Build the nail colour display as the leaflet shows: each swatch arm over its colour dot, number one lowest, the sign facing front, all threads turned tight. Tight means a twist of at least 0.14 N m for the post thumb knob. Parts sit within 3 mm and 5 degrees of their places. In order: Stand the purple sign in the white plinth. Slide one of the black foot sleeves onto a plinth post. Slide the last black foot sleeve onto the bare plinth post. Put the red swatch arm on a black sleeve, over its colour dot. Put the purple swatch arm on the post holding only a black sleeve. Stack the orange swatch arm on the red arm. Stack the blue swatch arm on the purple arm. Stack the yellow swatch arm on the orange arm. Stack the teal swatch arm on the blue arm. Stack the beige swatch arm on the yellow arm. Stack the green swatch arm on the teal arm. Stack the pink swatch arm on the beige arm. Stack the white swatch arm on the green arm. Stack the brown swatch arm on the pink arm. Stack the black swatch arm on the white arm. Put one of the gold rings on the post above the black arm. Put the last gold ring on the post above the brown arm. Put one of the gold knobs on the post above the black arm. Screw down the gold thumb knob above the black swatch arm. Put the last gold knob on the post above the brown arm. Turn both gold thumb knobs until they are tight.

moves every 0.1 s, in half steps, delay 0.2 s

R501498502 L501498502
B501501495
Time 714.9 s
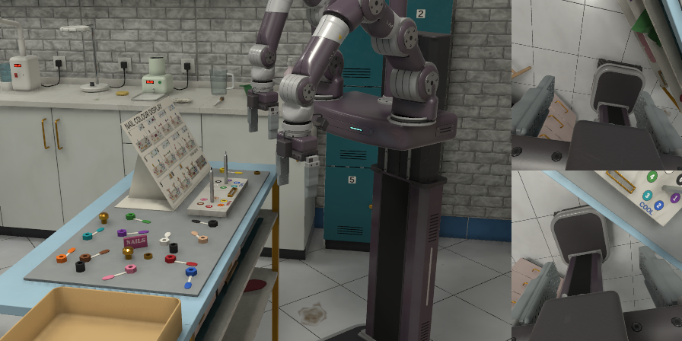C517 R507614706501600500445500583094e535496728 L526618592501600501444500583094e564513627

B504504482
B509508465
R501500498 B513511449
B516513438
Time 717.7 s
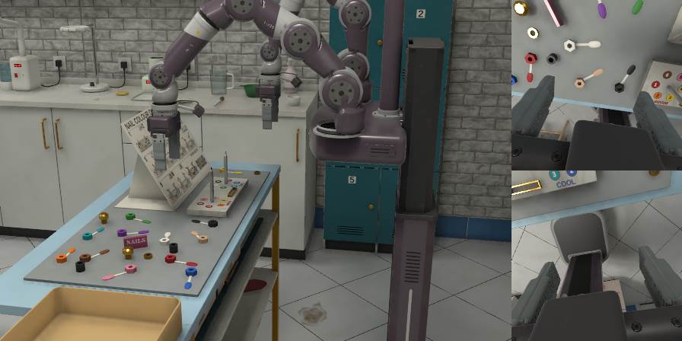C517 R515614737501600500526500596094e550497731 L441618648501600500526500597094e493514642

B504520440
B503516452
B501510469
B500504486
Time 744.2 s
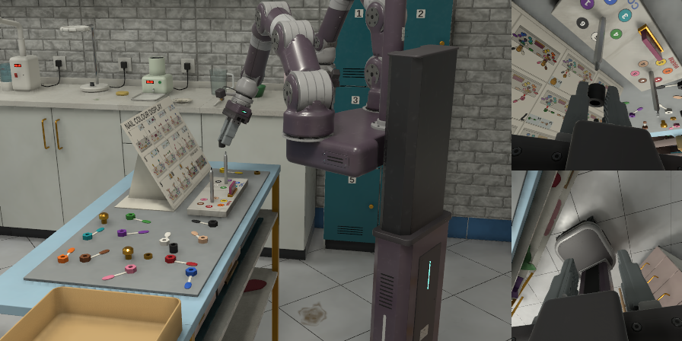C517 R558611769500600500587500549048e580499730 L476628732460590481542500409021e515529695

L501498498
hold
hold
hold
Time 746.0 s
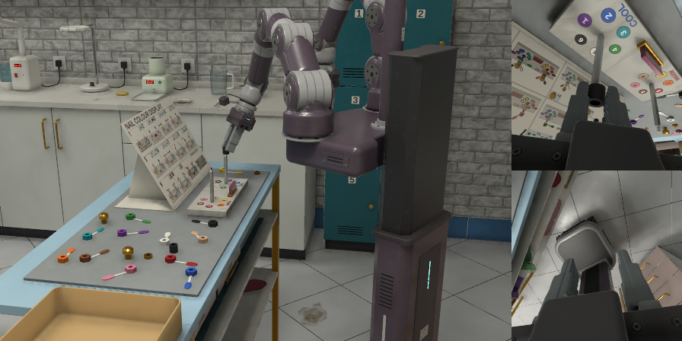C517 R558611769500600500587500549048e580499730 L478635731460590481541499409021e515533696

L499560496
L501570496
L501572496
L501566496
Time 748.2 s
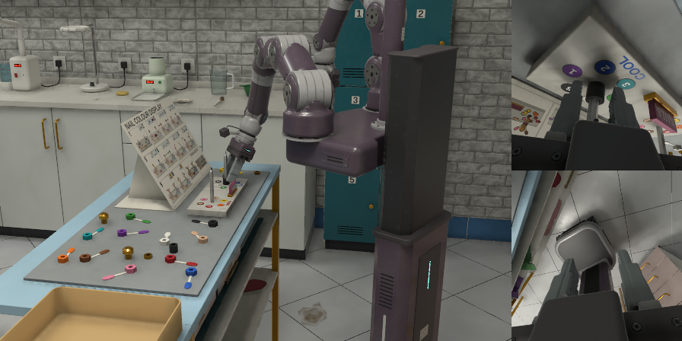C517 R558611769500600500587500549048e580499730 L477657731460590481541500409033e513549702

L502388501501500498503
L505384512501498496500
L506408521505490491509
L506454523509472484500
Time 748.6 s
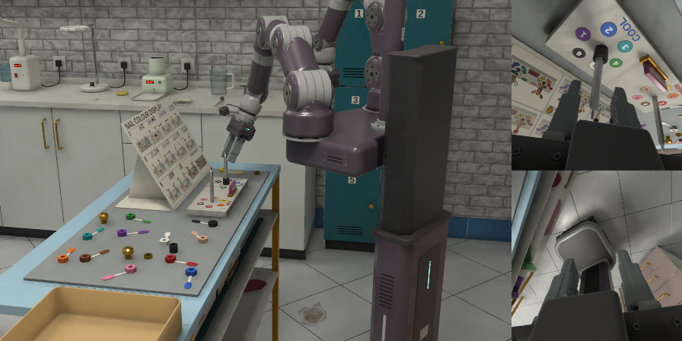C517 R558611769500600500587500549048e580499730 L478636733461590483541500409036e515533697

L498494499510452480500
L485516445508434486500
L474522398504424493500
L472520377502422499500
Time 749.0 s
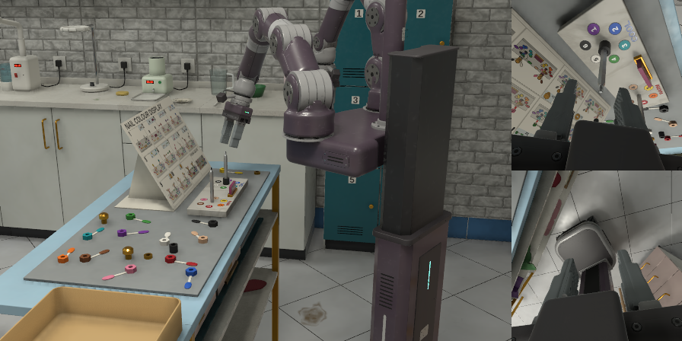C517 R558611769500600500587500549048e580499730 L477632731477595479568500426045e510531694

L473518375500424500500
L472518377498422499500
L473520381498424499500
L471520381500424500500
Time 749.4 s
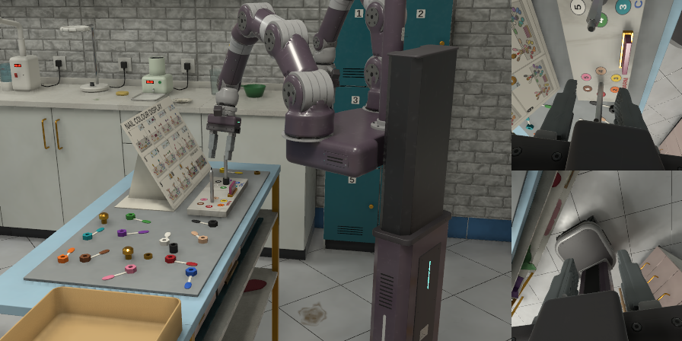C517 R558611769500600500587500549048e580499730 L472636706492595471596500474045e500527686

L471520381500424500500
L474520379498422499500
L471518381498422499500
L471520381498424499500
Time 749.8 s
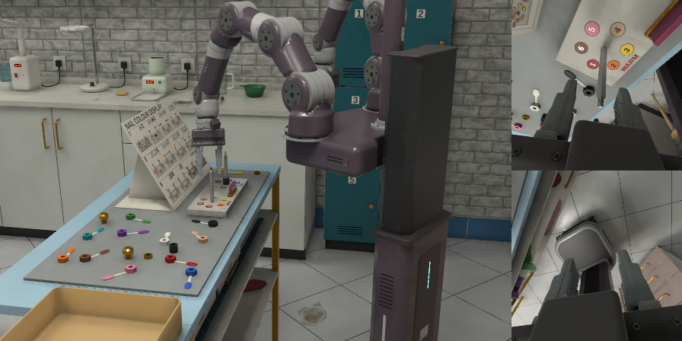C517 R558611769500600500587500549048e580499730 L466641682509595471596500529045e488526674

L472520385500424500500
L472520385500426500500
L470518384499426502500
L470520384498424501500
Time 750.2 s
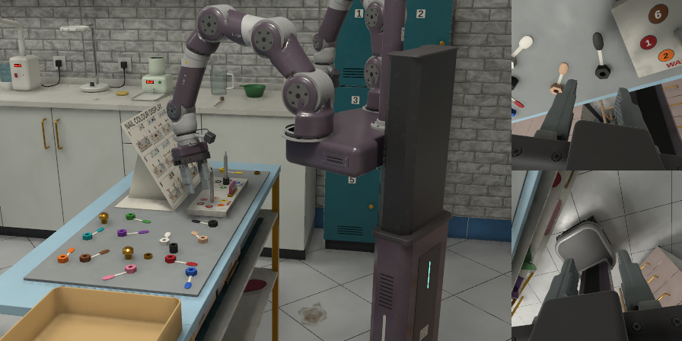C517 R558611769500600500587500549048e580499730 L460645658524595481566499575045e476528656

L470520384498424499500
L469520386498424499500
L471520389498426501500
L470520397498432501500
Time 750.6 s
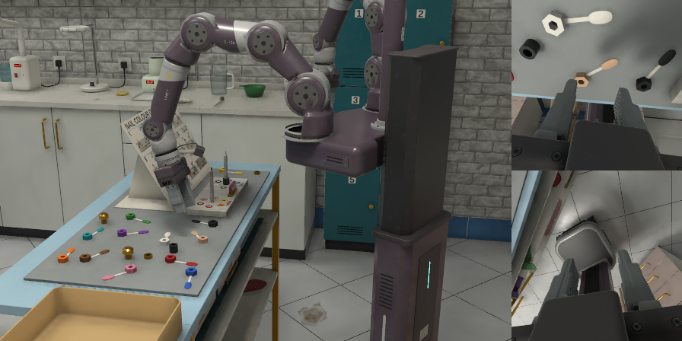C517 R558611769500600500587500549048e580499730 L454649635531595496516499599045e468533635

L475522415499444502500
L483528445499464502500
L490526470498480501500
L497514489
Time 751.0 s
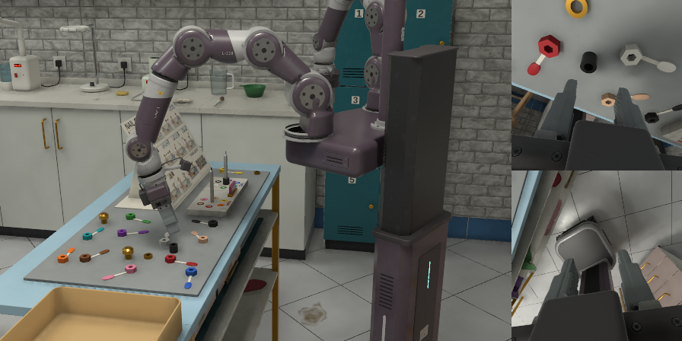C517 R558611768500600500587500549048e580499731 L449655618530595509475499597045e465539619

hold
L502498499
hold
hold
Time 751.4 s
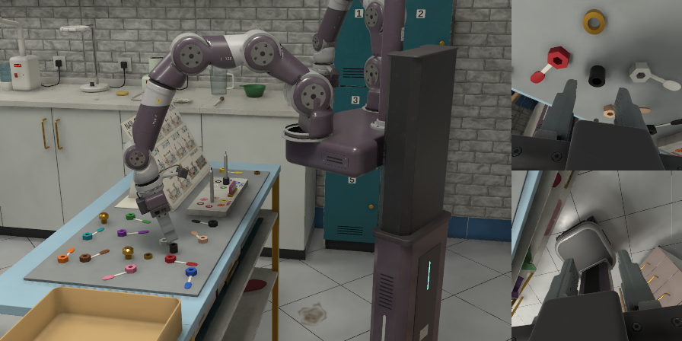C517 R558611769500600500587500549048e580499731 L448657616530595508472500596045e464541618

hold
L501498502
L503498503
L504498501
hold
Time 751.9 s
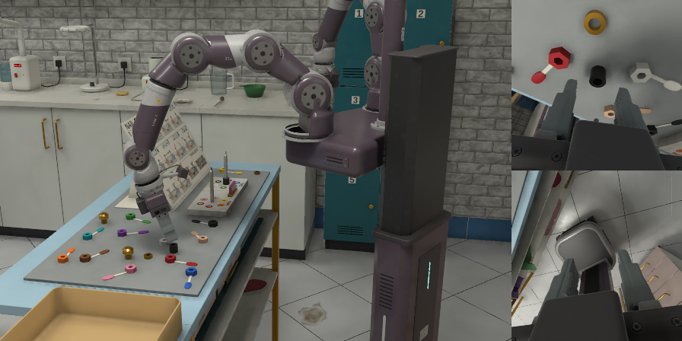C517 R558611769500600500587500549048e580499731 L448657616530595508473500596045e464541618

hold
L502514499502500501490
L501530498502500501488
L501534498
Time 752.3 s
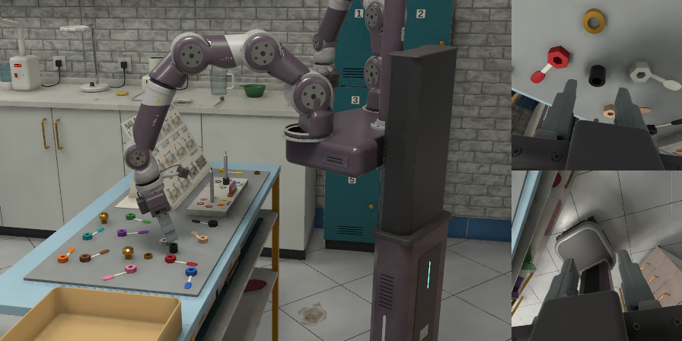C517 R558611769500600500587500549048e580499731 L448658616530595509473500596040e464542617

L502528501
L502518501
L502510499
hold
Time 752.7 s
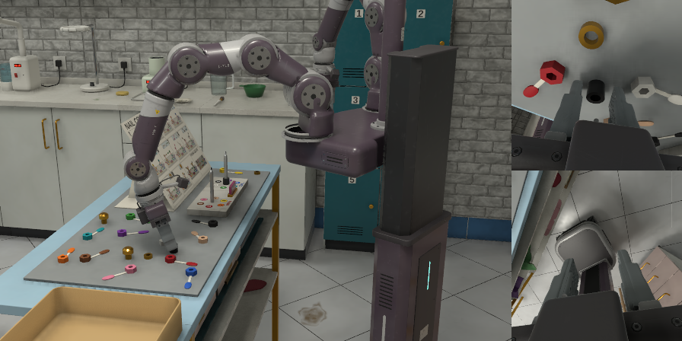C517 R558611769500600500587500549048e580499731 L448664616530595509473499596033e462547617

hold
L502498501500500500482
hold
hold
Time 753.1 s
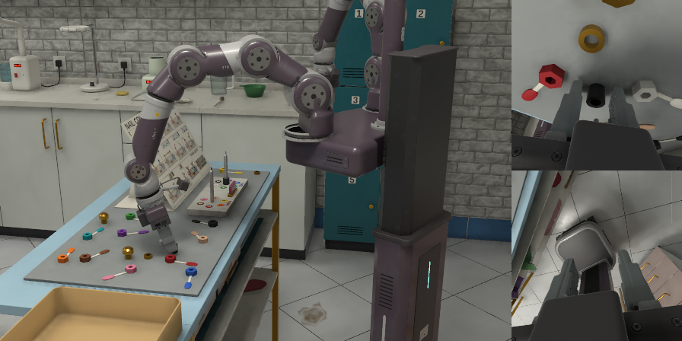C517 R558611769500600500587500549048e580499731 L448665616530595509473499596021e462548617

hold
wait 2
L504474507
L509452519
L516440551500502500500
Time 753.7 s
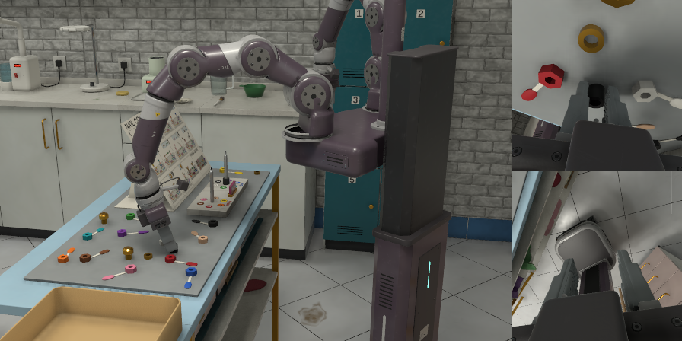C517 R558611769500600500587500549048e580499731 L448663617530595509473499596021e463546617

L525442583500506500500
L530446603500508500500
L532448610501506498500
L532450610503506497500
